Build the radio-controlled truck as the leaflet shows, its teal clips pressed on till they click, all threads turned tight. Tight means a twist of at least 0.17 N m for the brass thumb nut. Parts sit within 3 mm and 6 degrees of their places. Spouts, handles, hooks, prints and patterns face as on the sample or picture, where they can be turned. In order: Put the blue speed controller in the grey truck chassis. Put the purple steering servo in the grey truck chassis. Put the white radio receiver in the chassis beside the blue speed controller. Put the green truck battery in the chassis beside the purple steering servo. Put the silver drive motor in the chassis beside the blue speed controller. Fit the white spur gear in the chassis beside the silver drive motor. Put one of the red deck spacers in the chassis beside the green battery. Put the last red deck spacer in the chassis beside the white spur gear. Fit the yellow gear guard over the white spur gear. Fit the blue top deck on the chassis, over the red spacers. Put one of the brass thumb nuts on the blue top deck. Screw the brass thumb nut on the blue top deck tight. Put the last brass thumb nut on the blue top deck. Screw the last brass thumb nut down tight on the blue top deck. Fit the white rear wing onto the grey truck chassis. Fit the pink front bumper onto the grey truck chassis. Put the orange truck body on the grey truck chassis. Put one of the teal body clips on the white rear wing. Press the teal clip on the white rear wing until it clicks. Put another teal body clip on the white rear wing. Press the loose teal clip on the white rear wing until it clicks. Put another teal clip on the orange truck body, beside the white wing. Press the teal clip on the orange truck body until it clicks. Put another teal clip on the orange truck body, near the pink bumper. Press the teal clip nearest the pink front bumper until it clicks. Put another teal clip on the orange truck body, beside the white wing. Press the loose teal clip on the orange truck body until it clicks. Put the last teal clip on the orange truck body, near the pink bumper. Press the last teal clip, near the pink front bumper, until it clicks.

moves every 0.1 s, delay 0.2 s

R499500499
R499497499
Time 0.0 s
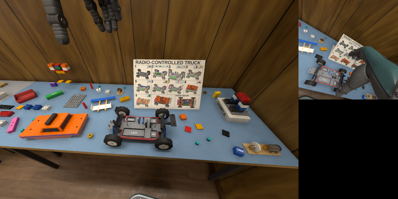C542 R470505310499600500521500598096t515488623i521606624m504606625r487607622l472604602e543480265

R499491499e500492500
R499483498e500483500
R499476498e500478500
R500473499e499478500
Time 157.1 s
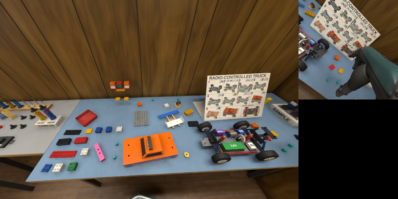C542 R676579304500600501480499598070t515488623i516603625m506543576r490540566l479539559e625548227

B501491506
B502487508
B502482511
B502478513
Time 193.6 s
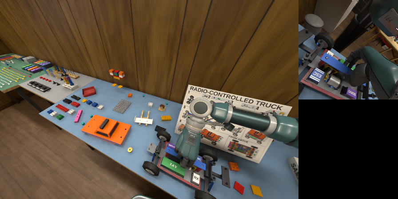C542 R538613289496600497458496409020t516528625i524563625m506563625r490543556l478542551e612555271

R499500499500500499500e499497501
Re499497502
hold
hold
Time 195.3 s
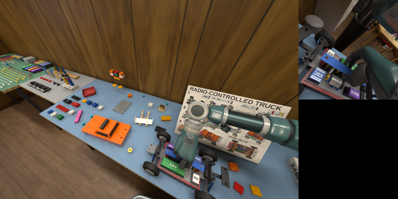C542 R538617289498600496457495410020t516528624i524563625m507563625r490543556l478542551e612557271

Rt500498500i500502500m500502500
Rt500498500i500503500m500503500
Rt500495500i500506500m500506500r500499501l500499501
Rt500492500i500509500m500509500r500499502l500498504
Rt500494500r500498506l500499503
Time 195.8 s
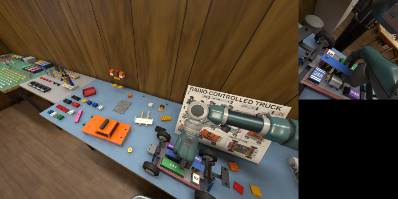C542 R538617289498600496457495410025t516526625i524566625m507566625r490543556l478542551e612557271

Rr500499504l501498503
Rr500499507l501499504
Rl501499504
Rl500501503
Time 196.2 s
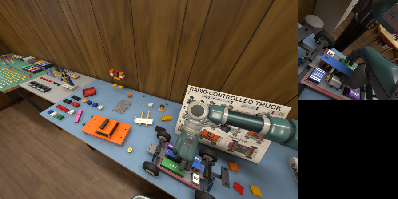C542 R538617289498600496457495410040t515519625i524574626m507574625r490541561l478540555e612557271

Rl500500502
R499498500
R499491500
R500482499500501500500
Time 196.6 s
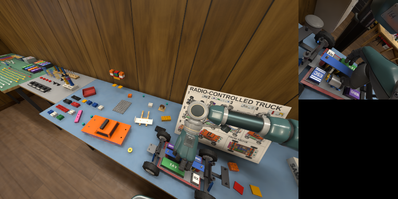C542 R538617289498600496457495410041t515519625i524575626m507575625r490541565l478539559e612557271

R502472498500502500500
R506466497500504500500e507483487
R518472494500510500500r500500501
R529483492500516499500
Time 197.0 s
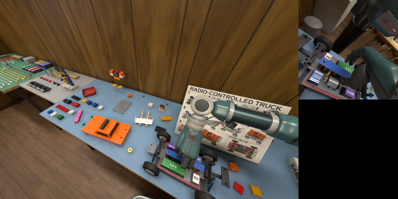C542 R539608288497600496455495411041t515519625i524575626m507575625r490541565l479539560e613554270

R536492490500519499500
R536497491500520499500
R535499492500520499500e515503448
R535500492501520499500e511501447
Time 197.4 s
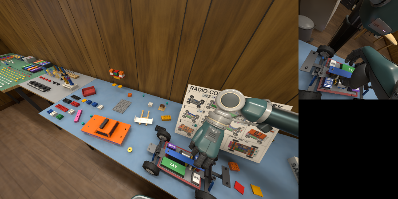C542 R551600286497600497436496423041t515519625i524575626m507575625r490541566l479539560e620550254

R535501492501519499500
R536502491500519499500
R536502492500520499500
R536502492500520499500
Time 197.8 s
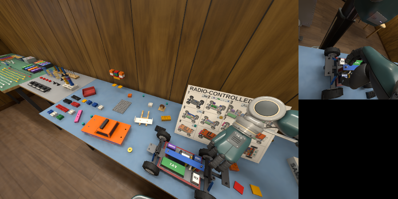C542 R566601283497600499417496444041t515519625i524575626m507575625r490541566l479539560e625552233

R536502491500519499500
R536502491500519499500
R537502492500520499500
R537502492500520499500
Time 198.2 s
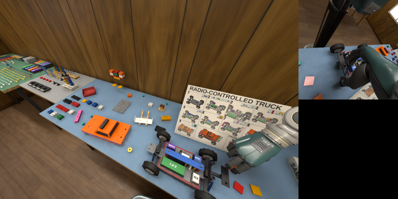C542 R582602279497600499405497470041t515519625i524575626m507575625r490541566l479539560e625555215

R537502491500519499500
R536502492500519499500
R536502493500519499500
R536502494500520499500
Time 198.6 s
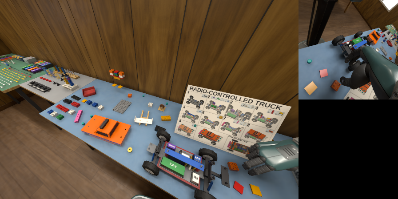C542 R598603276497600500400497498041t515519625i524575626m507575625r490541566l479539560e622557201

R536502496500520499500
R536502497500519499500e495505490
R535502500500519499500
R535502502500519499500
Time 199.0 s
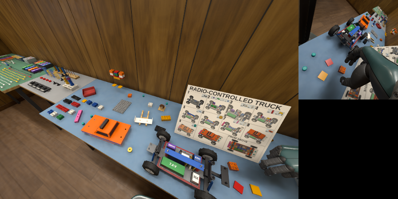C542 R614604274498600500404498526041t515519625i524575626m507575625r490541566l479539560e619557194

R534502505500520499500
R533502507500520499500
R533502510500519499500
R532502513500519499500
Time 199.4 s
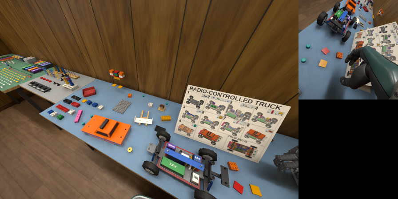C542 R629606275498600501415498552041t515519625i524575626m507575625r490541566l479539560e619558192

R531502516500520499500
R530502518501520499500
R529501522501519500500
R528501525501519500500
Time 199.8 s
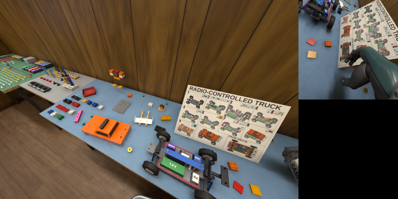C542 R643607281499600501433499574041t515519625i524575626m507575625r490541566l479539560e620557195

R527502529501519499500
R526503532501519499500
R526503535501520500500
R526504537501520500500
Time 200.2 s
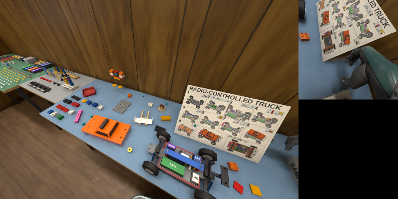C542 R655608292499600502456498590041t515519625i524575626m507575625r490541566l479539560e622556203

R525508537500520499500
R524513537501519499500
R523522535501518499500
R521530532501517499500e501504540
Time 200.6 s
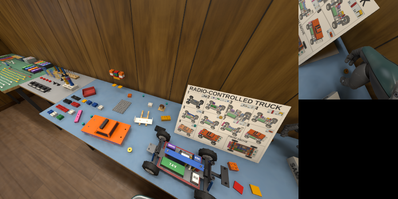C542 R667611308499600502483497599041t515519625i524575626m507575625r490541566l479539560e625556216

R515537523501513499500e499506534
R509538514501509499500
R503533505
R500523501
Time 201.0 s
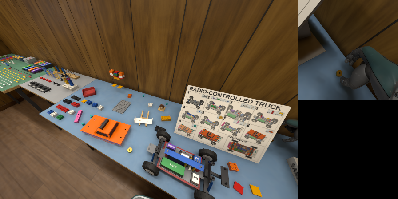C542 R675624319500600504504496600041t515519625i524575626m507575625r490541566l479539560e625557231

R498511499
hold
R497499499500500500500
hold
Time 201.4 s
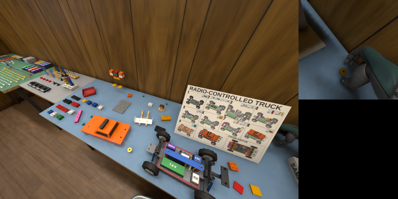C542 R676632320501600504507496600041t515519625i524575626m507575625r490541566l479539560e624561235

R498500499
R499504499
R499508499500501500500
R498511499
R498510499
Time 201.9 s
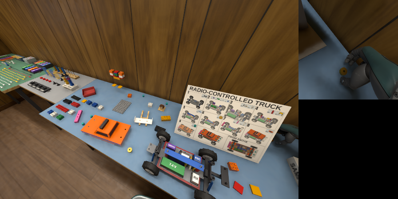C542 R676633320501600504507496600041t515519625i524575626m507575625r490541566l479539560e624561236

hold
hold
R498501499t499503500i499497500m500497500
Rt499506500i499494500m500495500
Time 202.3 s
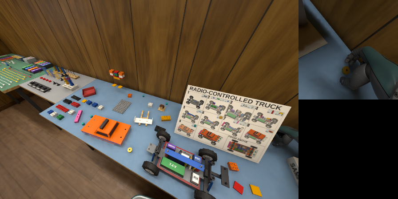C542 R676637320501600504508496600041t516518625i524575626m507575625r490541566l479539560e624563237

Rm500495500
Rt500506500i500495500m500495500
Rt500507500i500495500m500495500
Ri500495500m500495500
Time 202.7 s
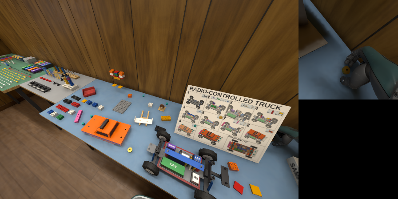C542 R677637320500600504508496600035t515520625i523570626m507570625r490541566l479539560e624563238

Rt500507499i500494500m500495500
Rt500508499i500494500m500495500
Ri500494500m500495500
Rt500506500i500494500m500495500
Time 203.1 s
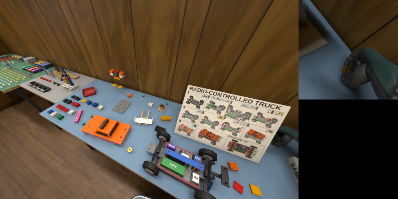C542 R677637320500600503508497600025t515524625i523564626m507564625r490541566l479539560e624563238

Rt500502499i500498499m500499499
Rt500509497i499496498m500497498r500500499l500500499
Rt501516495i499494497m499494497r500500497l501500497
Rt502521494i499492497m499493497
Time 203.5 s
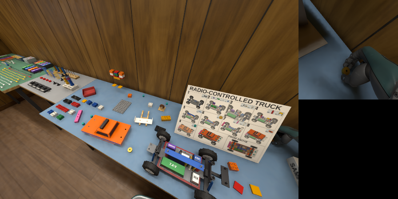C542 R677637321501600504508496600019t515526625i524559626m507561626r490541566l479539560e624563238

R498499499t502519495r500500497l501501497
R498492499m500492497r500500497l501501497
R498485499r500500497
R498480499t502512497i499495498m500494497r500500497l500500498
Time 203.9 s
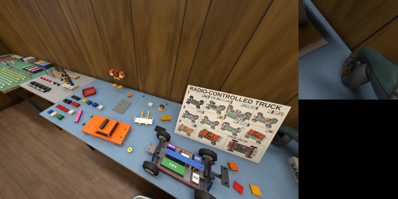C542 R676637320501600503508496600016t515528624i524559625m506560625r490541563l479539557e624563237

R498481499r500500497l500500498
R498487499l500500498
Rm499494498r500501497l500501498
hold
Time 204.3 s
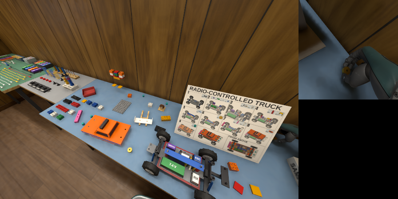C542 R676631320501600504507496600017t515528624i524559625m507561625r490540560l479540554e624560235

hold
Rr499501499l500501499
hold
R497498499
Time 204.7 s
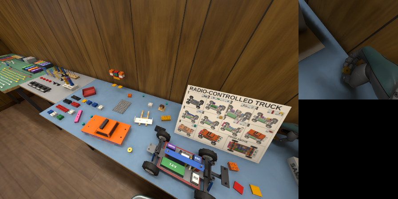C542 R676630320501600504507496600017t515528624i524559625m506561625r490542557l478541551e625560234

hold
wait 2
R498490498
R497480498500499500500
R494467494500498500500
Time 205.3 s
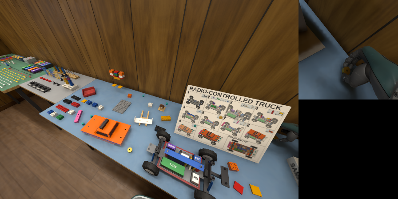C542 R676630320501600504507496600017t515528624i524559625m506561625r490542556l478541551e625560234

R490461489500497500500
R482460478499494500500
R475465470499491500500
R469473464499489500500t501513497i498493498r500501499
